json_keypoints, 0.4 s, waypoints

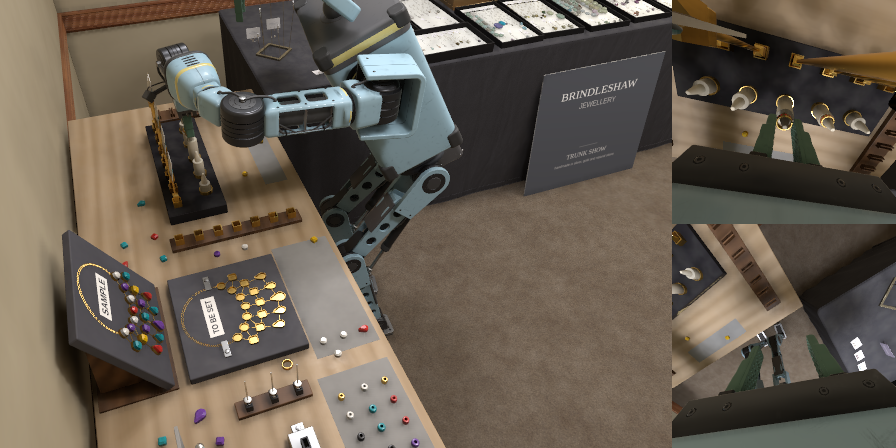R 346 -313 297, 1 0 -100, -18 -98 0, 61. L 533 39 133, -2 0 -100, 16 -99 0, 22. Base. Camera 433 1420 1033, -16 -71 -68, -98 21 2
{"right": {"points": [344.6, -312.8, 416.9, 353.2, -272.6, 297.1, 338.4, -352.6, 296.8]}, "left": {"points": [534.9, 38.8, 252.7, 536.3, 17.9, 132.7, 529.4, 59.3, 132.8]}, "base": [0.0, 0.0, 0.000]}

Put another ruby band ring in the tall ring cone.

{"right": {"points": [344.5, -313.1, 416.9, 353.1, -272.9, 297.0, 338.3, -352.9, 296.7]}, "left": {"points": [533.9, 38.3, 232.0, 533.5, 28.1, 112.0, 530.2, 48.0, 112.1]}, "base": [-0.1, 0.0, 0.000]}
